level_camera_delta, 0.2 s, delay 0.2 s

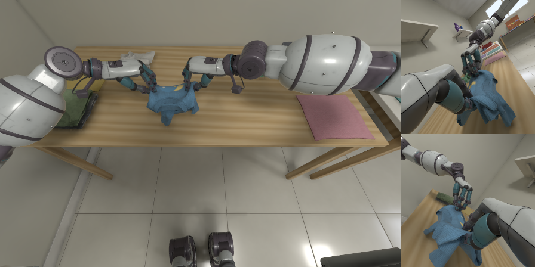R -41 425 466, -41 90 16, -84 -45 31, 1, tips 20 43 154, 34 63 155, 7 66 156. L -198 428 454, 40 90 17, -82 44 -37, 0, tips 20 -46 154, 29 -66 156, 6 -66 156. Base. Head -6 60. Camera 1382, 0 86 50, 100 0 0

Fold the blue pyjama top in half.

R500500500500500500499t504531487i495481491m500488494 L499500500t505468487i499524490m501512494 B500500500
